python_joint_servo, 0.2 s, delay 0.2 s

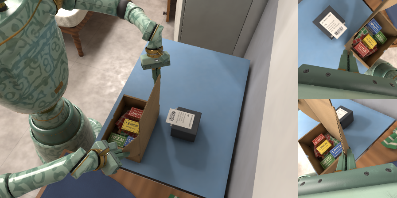R joints 49 51 -50 102 95 -58 -6, 543 -181 176, 41 61 -67, 83 -56 0, 3. L joints 65 36 -54 96 101 -100 23, 550 143 213, 23 -36 -90, -83 -55 0, 3. Torso joints 347. Base. Camera 751 -496 1063, -20 53 -83, 94 35 0
right.servo_j([0.855, 0.896, -0.871, 1.783, 1.654, -1.018, -0.113])
right.gripper.move(0.003)
left.servo_j([1.142, 0.633, -0.937, 1.682, 1.755, -1.740, 0.400])
left.gripper.move(0.003)
torso.move(0.347)
base.move(0.000, 0.000, 0.000)

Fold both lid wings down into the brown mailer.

right.servo_j([0.798, 0.904, -0.881, 1.954, 1.267, -1.004, 0.371])
right.gripper.move(0.005)
left.servo_j([1.151, 0.640, -0.991, 1.779, 1.656, -1.741, 0.725])
left.gripper.move(0.005)
